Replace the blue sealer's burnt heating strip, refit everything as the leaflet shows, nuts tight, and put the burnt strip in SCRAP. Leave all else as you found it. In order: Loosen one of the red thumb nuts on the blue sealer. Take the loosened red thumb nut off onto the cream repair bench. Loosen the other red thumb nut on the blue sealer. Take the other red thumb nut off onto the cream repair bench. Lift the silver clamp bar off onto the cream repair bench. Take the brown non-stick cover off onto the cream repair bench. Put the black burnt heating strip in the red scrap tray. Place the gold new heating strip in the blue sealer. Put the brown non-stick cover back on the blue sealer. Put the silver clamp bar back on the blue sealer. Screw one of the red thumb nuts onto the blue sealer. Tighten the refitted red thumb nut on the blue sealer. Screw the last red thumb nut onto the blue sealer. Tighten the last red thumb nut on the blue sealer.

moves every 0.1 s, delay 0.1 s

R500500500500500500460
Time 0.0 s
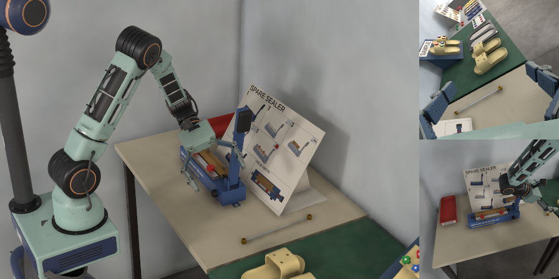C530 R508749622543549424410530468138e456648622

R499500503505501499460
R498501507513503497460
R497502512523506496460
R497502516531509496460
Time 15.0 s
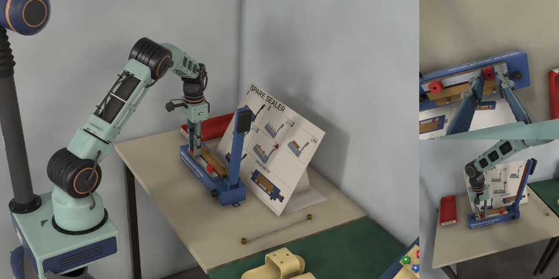C530 R489774711500600501456500590024e461662638

R500500499499447499500
R500500499499447499500
R500500499499447499500e515508493
R500500499499447499500
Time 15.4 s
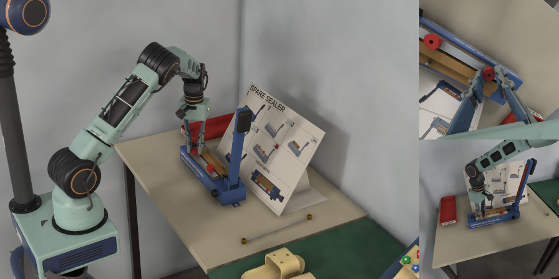C530 R489774711500600501402500520024e467664635

R501500499499447499500
R501500499499447499500
R501500499500447499500
R501500499500447499500
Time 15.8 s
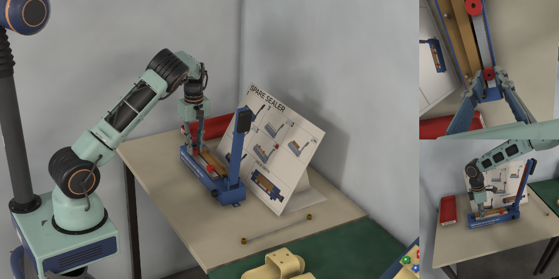C530 R489774711500600500418500442024e473668632

R501500499500447499500e514511493
R502500499500447499500
R502500499500447499500
R502500499500447499500
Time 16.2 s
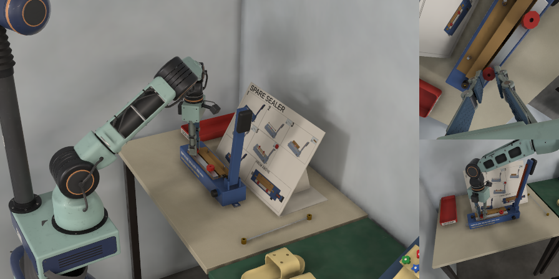C530 R488774711500600500486500401024e478672629

R502500499499447499500
R502500500499447499500e510513496
R502500500500446499500
R502500500500448499500
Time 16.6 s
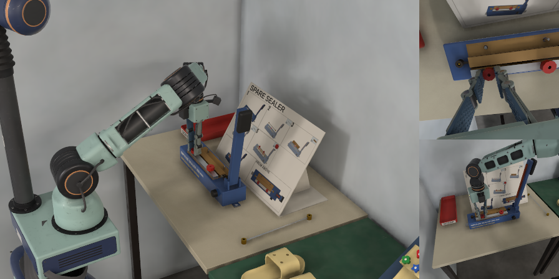C530 R488774711500600500563500423024e483677627

R502500500500448499500
R502500500500452499500e508512497
R502500500500471499500
hold
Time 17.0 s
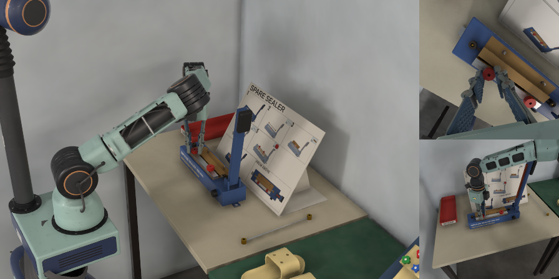C530 R489774711499600500599501485024e486683625

hold
R501500500500501499513
hold
hold
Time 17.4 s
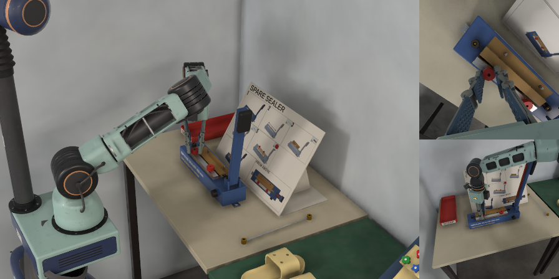C530 R489774711499600500599501488027e487683625

hold
hold
R500501500500514500500
R500500500500536500500
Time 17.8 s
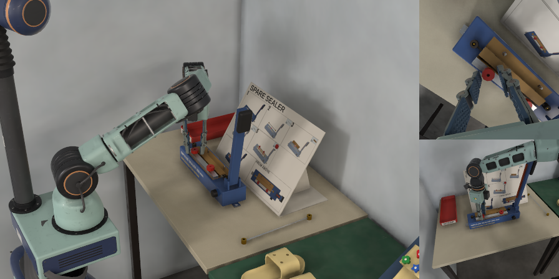C530 R489774711500600500599500484037e487683625

R500499501500549500500
R500500501501553500500e493490503
R500500500501553500500
R500500499500553501500
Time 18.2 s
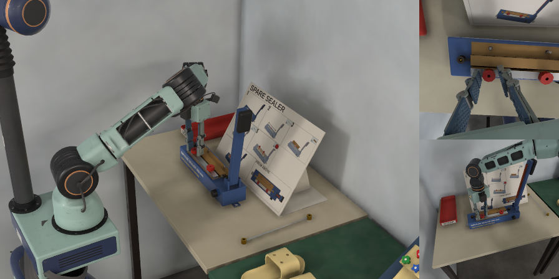C530 R489774711500600500563500422037e484679627

R499499500500554501500
R499500500500553500500
R500500500500553500500e490490505
R500500500501553500500
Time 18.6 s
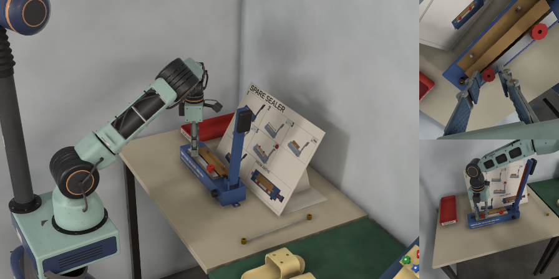C530 R489774711500600500486500401037e479673629

R501500500501553500500
R499499500500554500500
R499500500500553500500
R500500501500553500500e490494506
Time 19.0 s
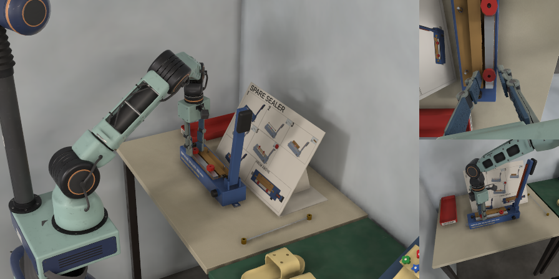C530 R489774711500600500418500443037e474669631

R500500500500553501500
R500500500501553501500
R500500500501553500500
R500500500500553500500
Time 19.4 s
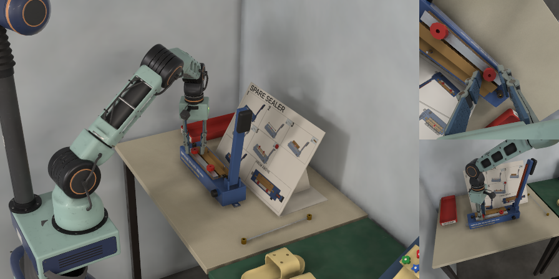C530 R489774711500600500402500521037e469665634

R500500500500553500500
R500500500500554500500
R499500500500553500500
R500500500500552500500
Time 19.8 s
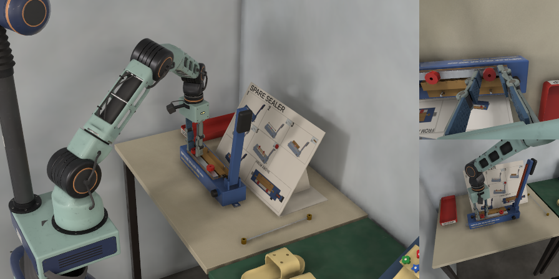C530 R489774711500600500449500586037e462662638

R500499500501553500500e490496505
R500499500501554500500
R500501499500553500500
R499501500500553500500
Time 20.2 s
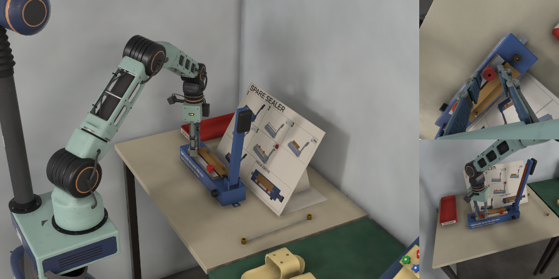C530 R489774711500600500527500596037e457661641

R500500500501554500500
R500499500501553500500
R500500500500553500500
R500500500500554500500
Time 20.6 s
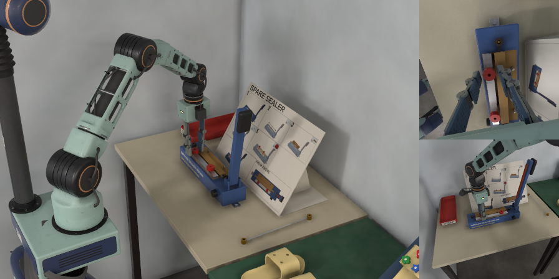C530 R489774711500600500589500546037e451660645

R500500500500553500500
R500500500500552500500
R499501500500539500500
R500500500500516500500
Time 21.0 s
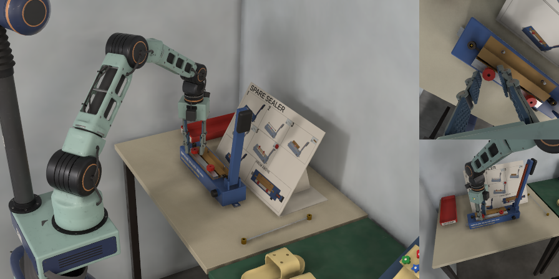C530 R489774711500600500595500470037e445660649

R500500500
R500500500500500500500
R500500500500500500463
hold
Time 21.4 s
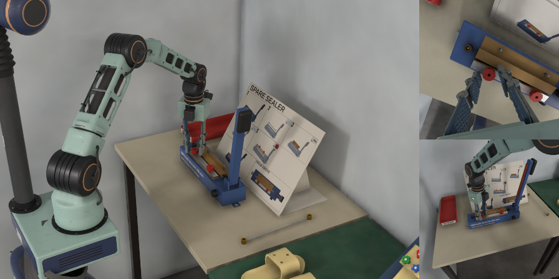C530 R489774711500600500593500463037e444660649

hold
hold
hold
hold
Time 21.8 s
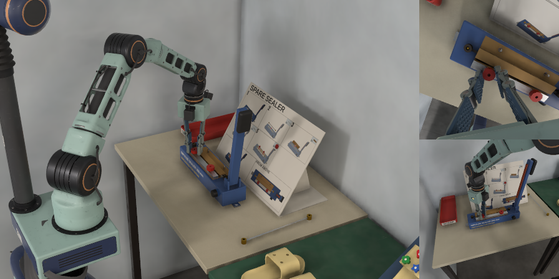C530 R489774711500600500593500463025e444660649

hold
R500500500500486500500
R500500500500464500500
R500500500500451500500
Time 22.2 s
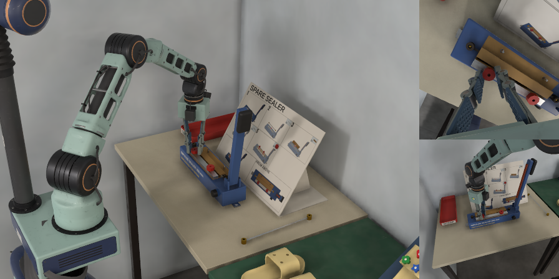C530 R489774711500600500598500478025e444660649

R500500500500446500500
R500500500500447500500
R500500500500447500500
R499500500500447500500
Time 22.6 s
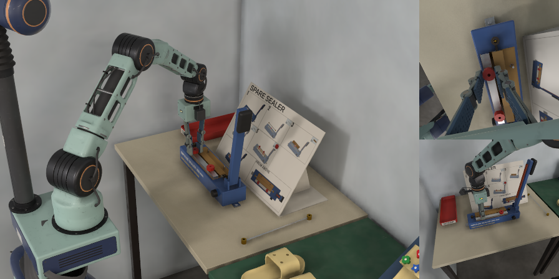C530 R489774711500600500588500547025e449660646

R499500500500446500500
R499500500500446500500e515502490
R499500500500447500500
R499500500500447500500
